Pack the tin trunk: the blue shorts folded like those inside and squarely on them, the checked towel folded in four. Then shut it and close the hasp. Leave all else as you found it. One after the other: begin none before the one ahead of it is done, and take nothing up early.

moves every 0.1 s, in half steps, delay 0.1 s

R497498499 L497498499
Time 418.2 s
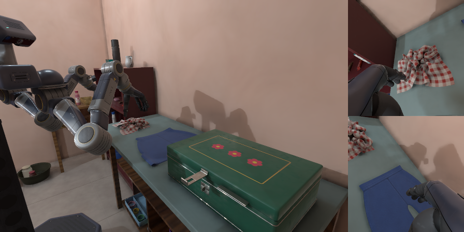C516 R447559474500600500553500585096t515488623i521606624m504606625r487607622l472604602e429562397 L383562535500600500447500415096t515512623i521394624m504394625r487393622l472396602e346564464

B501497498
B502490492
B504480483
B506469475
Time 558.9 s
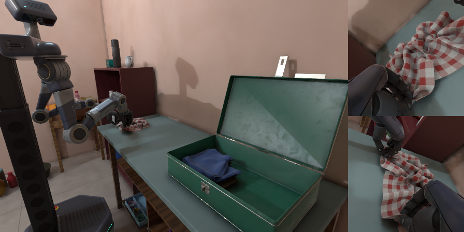C516 R412601544500600502499498600000t514545622i517557626m503553624r487548622l472550609e380580456 L382612586517598509413519454000t516452619i521444623m504443623r487443621l473441609e280577538

L500500500505500491500t502488494m500505498r500502500l500502500
L500502500505500491500t502487494i499511496r500502500l500502500
L500502500506500490500i499512495m501505498r500502500l500502500
L500500500506500490500
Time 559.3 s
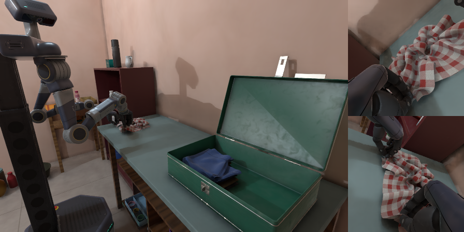C516 R412601544500600503499497600000t514545622i517557626m503553624r487548622l472550609e380580456 L383612587525596513415528455000t516450619i520444624m504445623r487446622l473444609e277576536

Lm501506498r500501500l500501500
L500500500t502487493i500513495r500501500
Ll500501500
Ri503480492
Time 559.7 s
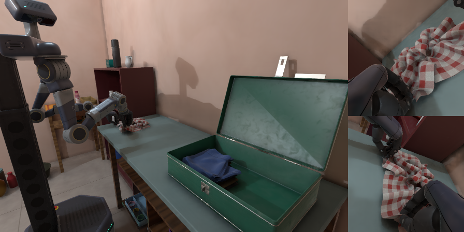C516 R412601544500600502499498600000t514545622i517557626m503553624r487548622l472550609e380580456 L383612587527595514416531456000t516451619i522444624m504445624r487447621l472445609e277575535

Lt502486493r500501500
hold
Ri494484493m501493497 Lm500506498l500501500
hold
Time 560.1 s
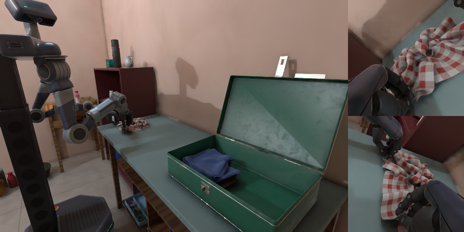C516 R412601544500600502499498600000t516546622i527552625m504553624r487548622l472550609e380580456 L383612587527595514416531456000t516451619i522445624m504446624r487448621l472446609e277575535

Li498513495
Lt502485493
Lr500501500
hold
Li498514494m500507497l500501500
Lt503484492
hold
L498498501r500501500
L498494501
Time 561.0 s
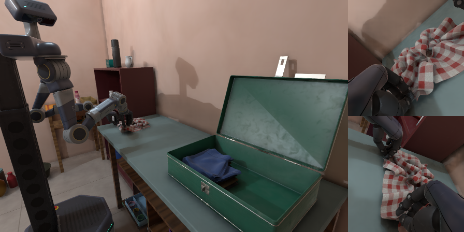C516 R412601544500600502499498600000t516546622i526552625m504553624r487548622l472550609e380580456 L383611587527595514416530456000t515450620i523446624m503446624r487450621l472447609e277576535

L500490500l500501500
L499486498
L499484498
L499482498
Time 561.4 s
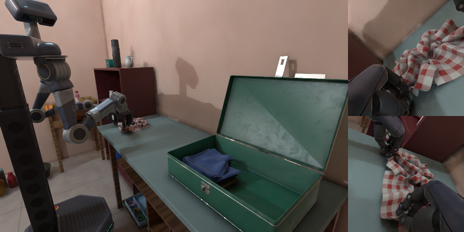C516 R412601544500600502499498600000t516546622i526552625m504553624r487548622l472550609e380580456 L383609587527595514416530456000t515449620i523446624m503447624r487450621l472448609e277576536

L500480500
L498480501
L497480499
L499478498
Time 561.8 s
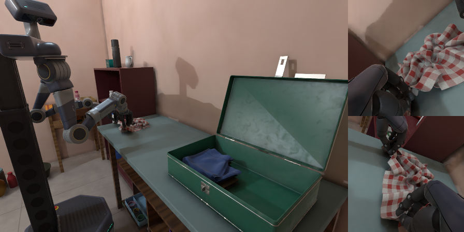C516 R412601544500600502499498600000t516546622i526552625m504553624r487548622l472550609e380580456 L383604587527595514416531456000t515449620i523446624m503447624r487450621l472448609e277576536

L499484498
hold
hold
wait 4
R505482496502502499500 L501480502500504500500
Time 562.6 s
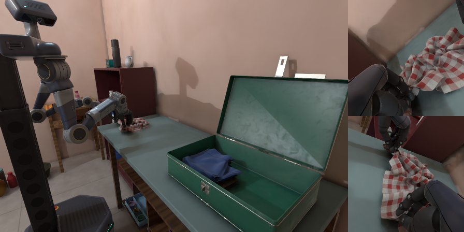C516 R412601544500600502499498600000t516546622i526552625m504553624r487548622l472550609e380580456 L383603587527595514416530456000t515449620i523446624m503447624r487450621l472448609e278576536

R512464492504502500500 L504462505499510498500
R514458488504502500500 L506454504499512498500
R514458488504502500500 L504454503500512500500
R514458488504502500500 L504454505500512500500
